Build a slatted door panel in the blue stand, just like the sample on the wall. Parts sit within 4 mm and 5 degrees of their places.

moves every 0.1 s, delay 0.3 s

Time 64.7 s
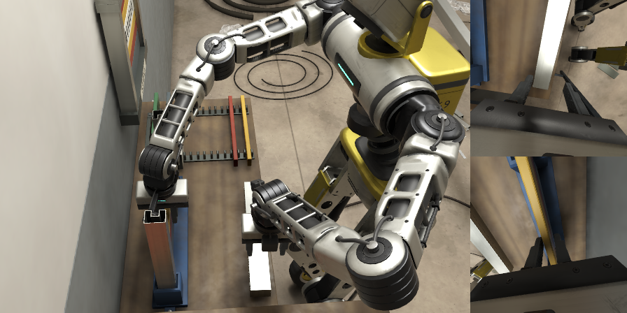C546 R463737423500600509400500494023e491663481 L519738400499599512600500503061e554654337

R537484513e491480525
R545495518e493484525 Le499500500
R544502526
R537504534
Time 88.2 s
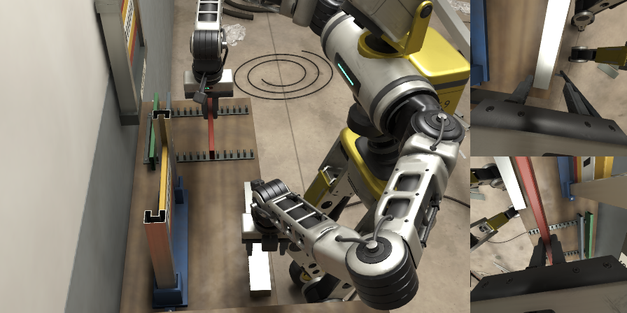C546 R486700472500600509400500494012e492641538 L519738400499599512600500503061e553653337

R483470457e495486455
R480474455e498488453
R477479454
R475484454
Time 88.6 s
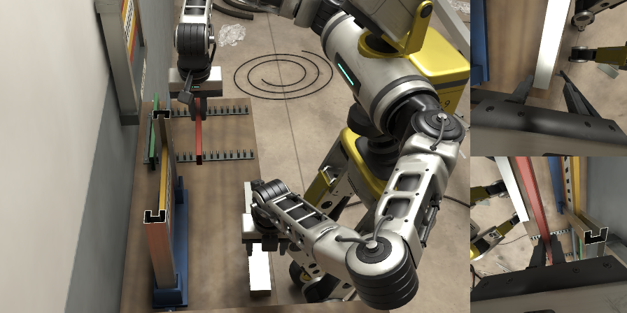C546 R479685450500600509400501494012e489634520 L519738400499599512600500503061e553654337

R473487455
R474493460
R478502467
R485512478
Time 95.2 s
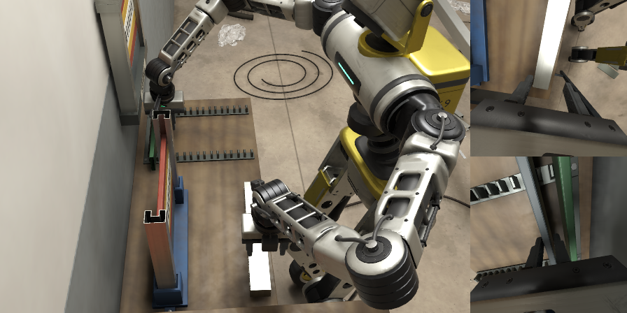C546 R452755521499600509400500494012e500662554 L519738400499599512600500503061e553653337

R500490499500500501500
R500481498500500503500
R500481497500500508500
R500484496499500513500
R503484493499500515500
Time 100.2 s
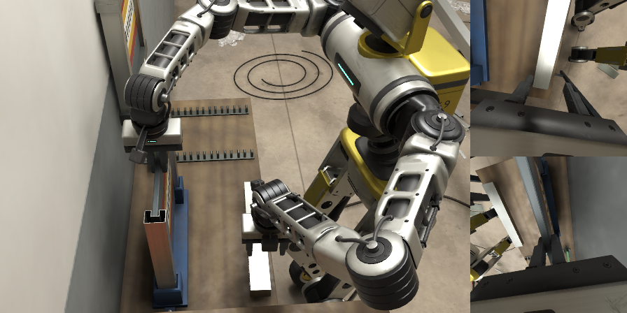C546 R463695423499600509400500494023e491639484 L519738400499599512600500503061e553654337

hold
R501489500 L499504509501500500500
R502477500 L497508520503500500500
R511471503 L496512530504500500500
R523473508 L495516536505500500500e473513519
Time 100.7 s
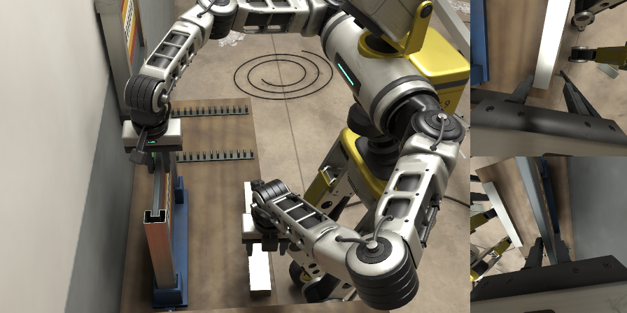C546 R463694423500600509400500494023e491639485 L519738401499599513600500503061e552654337

R536484513 L495518540505500500500e472516522
R544495517 L494517540505500500500e475518522
R545500524 L495517533505500501500e481518520
R541501531e498489535 L497517524504500501500
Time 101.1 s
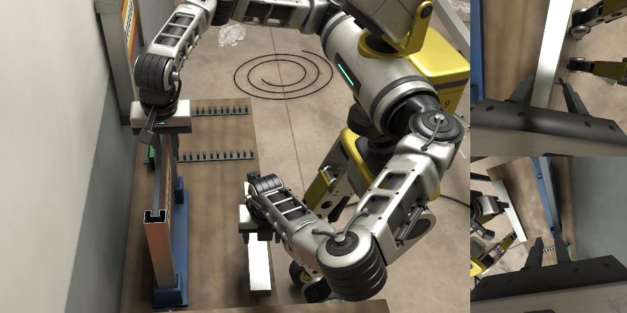C546 R474683427499600508400500494023e491632491 L517746418500598520600499503061e541660345

R530501540 L498519515
R519502548 L499520509e498521508
R511502552 L499521504e503524504
R507502552 L500521501e504520503
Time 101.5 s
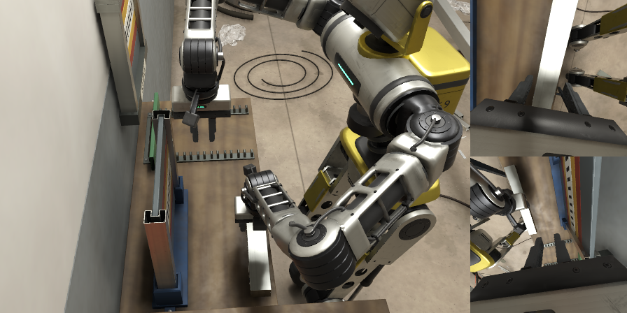C546 R490683442499600508400499494023e490627507 L516754427499597524600500503061e535667352

R506502553 L500517500e504515502
R506502553 L500512500e504512501
R506502552 L500506500e503507500
R505502550
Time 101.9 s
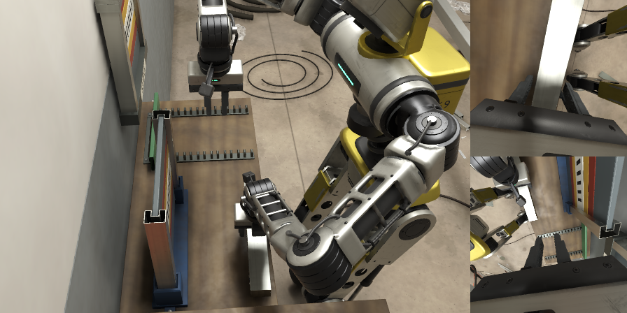C546 R493684464499600508400500494023e493628529 L516762428499597524600500503061e536676354

R504502543
R504502535
R503501524
R502500515
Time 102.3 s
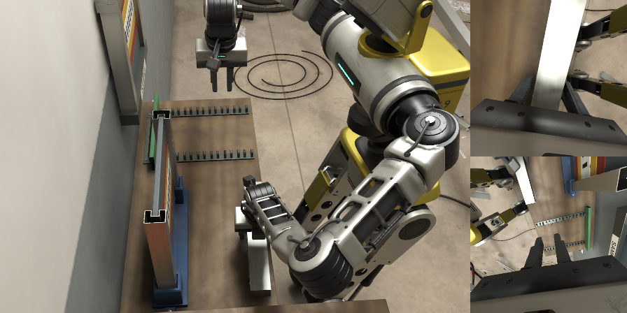C546 R495685484499600508400500494023e501633550 L516763428499597524600500503061e537678354

R501500507
R500500502
hold
hold
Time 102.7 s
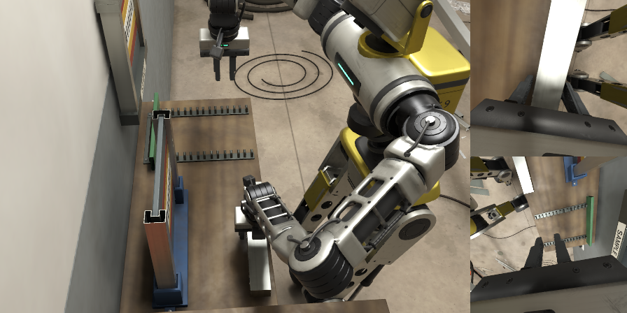C546 R496685490499600508400500494023e505635557 L516763428499597524600500503061e537677354

L500500500500500500460
L500500500500500500460
L500500500500500500460
L500500500500500500490
L499495500500500500490
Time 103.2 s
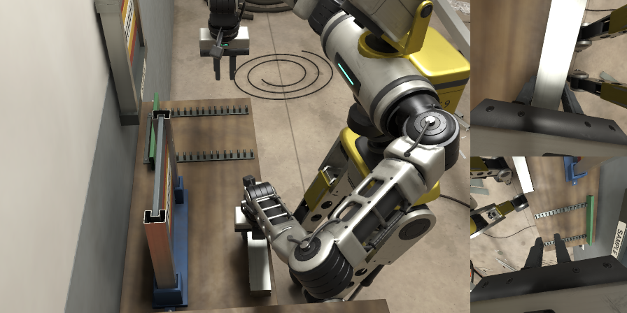C546 R496685490500600508400500494023e505635557 L516763428499597524600500503047e537677354

L499485500500500500490
L498472500
L498460500500499500500
L497451500e499473492
L497447500e499470493
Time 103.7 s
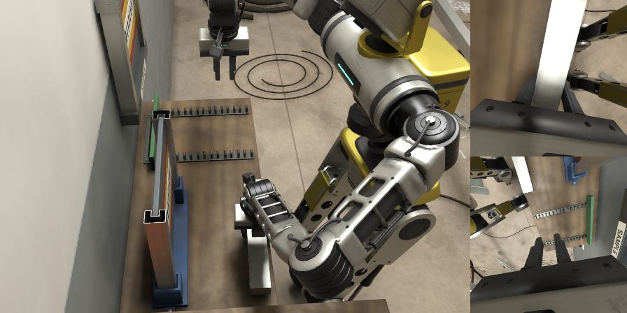C546 R496685490500600508400500494023e505635557 L515757428499597524600500503047e537674352

L497445500e500468494
L497444500500499500500e501468495
L497444500e501470497
Re500500500 L497445500e503472497
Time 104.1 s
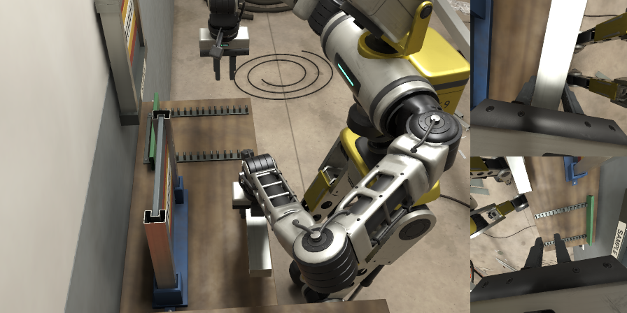C546 R496685490500600508400500494023e505635557 L514732428499597524600500504047e537662349

L494446499e503472499
L489447499500499500500
L481449499
L474452498
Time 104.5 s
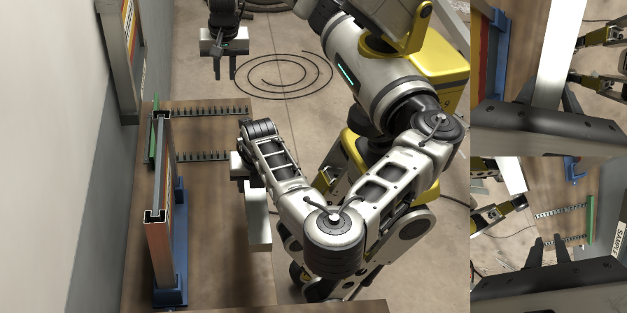C546 R496685490500600508400500494023e505635557 L512708428498597524600500505047e538649348

L466458497
L459465496
L453472495500499500500
L449478495e484492521
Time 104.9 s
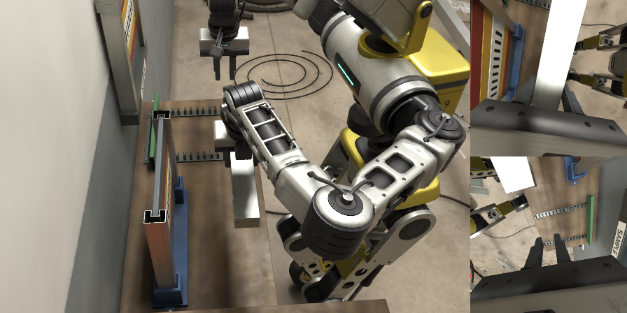C546 R496685490500600508400500494023e505635557 L502690427499597524600500505047e537641351

L448482495e483493524
L448484495e482494528
L453490495e483498528
L461498495e485501525
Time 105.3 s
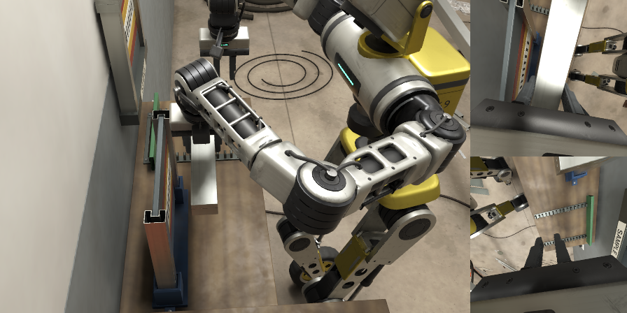C546 R496685490499600509400500494023e505635557 L478679425499597524600499506047e530637360

L473508496e491504516
L486518498
L496521499
L500516500500500500500
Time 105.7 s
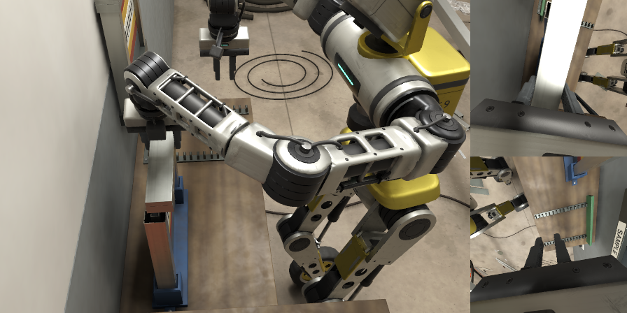C546 R496685490499600508400500494023e505635557 L464679423499597524600500506047e524637370

L500511500
L500510500
L500507499
hold
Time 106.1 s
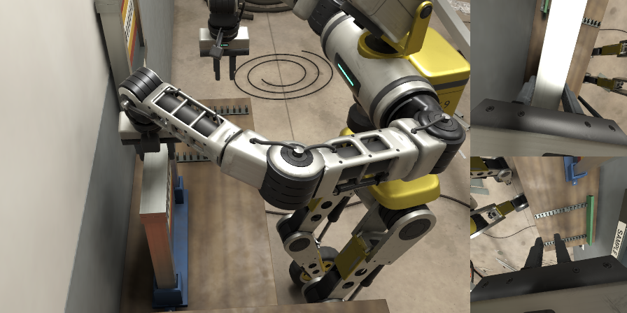C546 R496685490500600508400500494023e505636557 L463687423499597524600500506047e523641370

L500500500
hold
hold
L500501501
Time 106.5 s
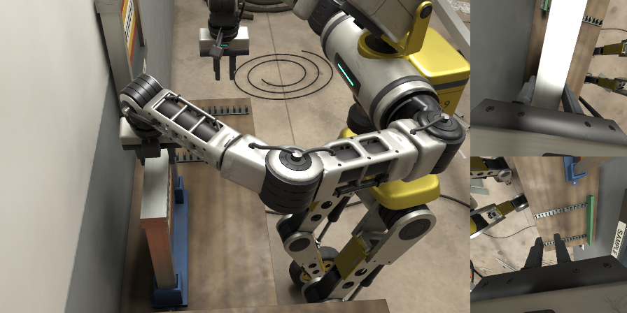C546 R496685490500600508400500494023e505636557 L463689423499597524600500506047e523642370

L500503503
L500504503
L500503502
L500502502
L501503502501500500515
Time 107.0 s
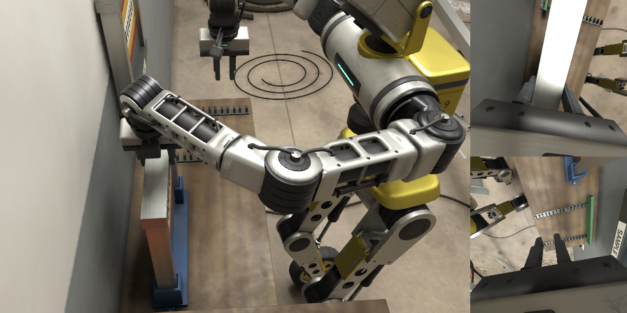C546 R496685490500600508400500494023e505636557 L462690423499597524600500506047e523643370

hold
hold
hold
hold
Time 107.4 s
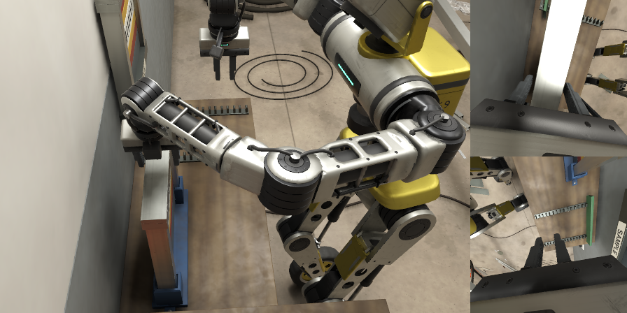C546 R496685490500600508400500494023e505636557 L463691424499597525600500506062e522644370

hold
L500488497
L501476494
L506466492500500502500
L514465490499500504500
L527475489499500508500e523484469
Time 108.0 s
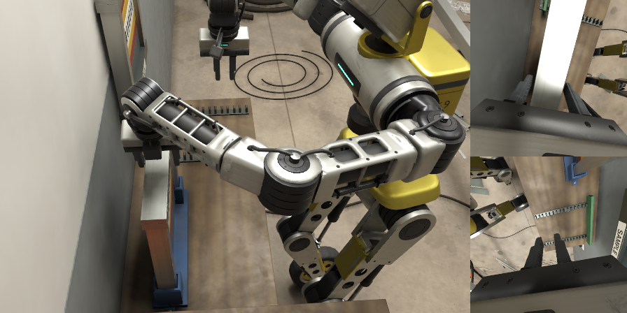C546 R496685490500600508400500494023e505636557 L463686423499597525600500506062e523642370

L540489490499500511500e532488459
L547495490499500513500
L549496490499500513500
L545496491500500512500
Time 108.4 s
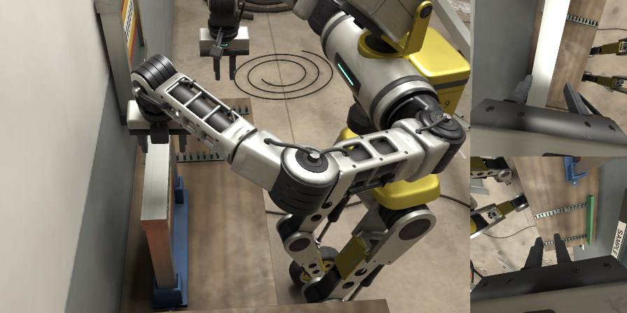C546 R496685490500600508400500494023e505635557 L471676419490597523599509506062e532635357

L539496492500500510500
L529498494500500507500
L519499497500500505500
L510499499
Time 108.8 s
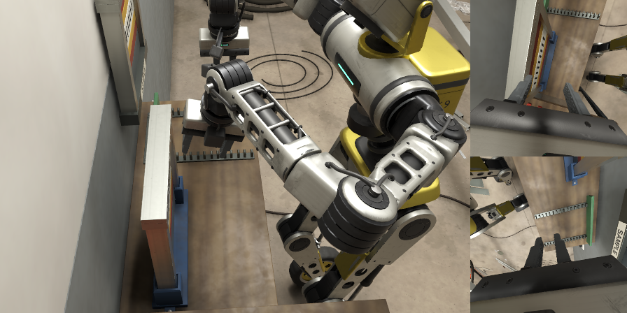C546 R496685490500600508400500494023e505635557 L493674415470593522595530506062e548635343

hold
hold
hold
hold
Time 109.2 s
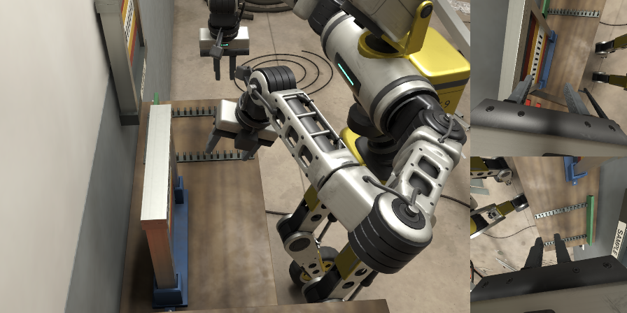C546 R496685490500600508400500494023e505635557 L498673414465591522594534506062e553635340

hold
hold
hold
hold
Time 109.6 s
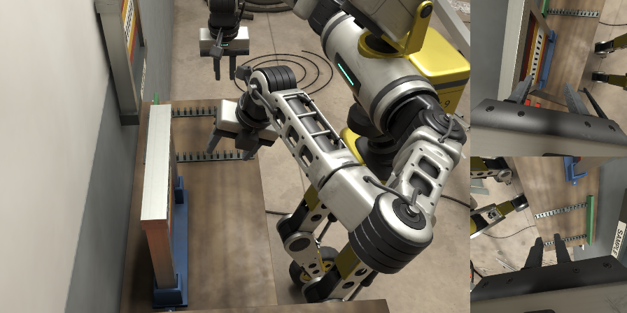C546 R496685490500600508400500494023e505635557 L498673414466591522594534506062e553635340

hold
hold
hold
hold
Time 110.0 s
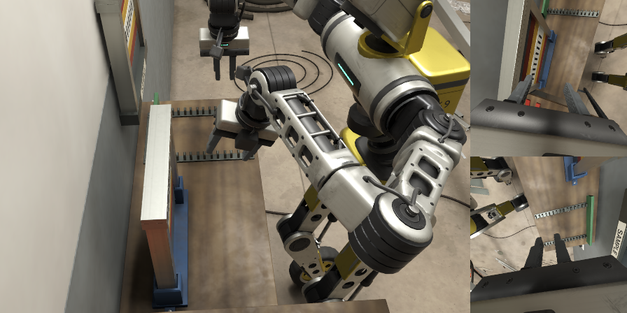C546 R496685490500600508400500494023e505635557 L498673414466591522594534506062e553636340

hold
hold
hold
hold
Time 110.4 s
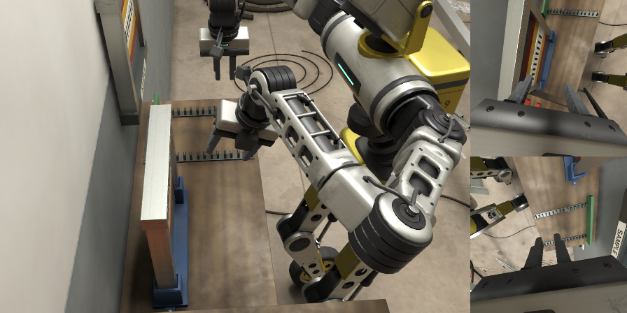C546 R496685490500600508400500494023e505635557 L498673414466591522594534506062e553636340

done
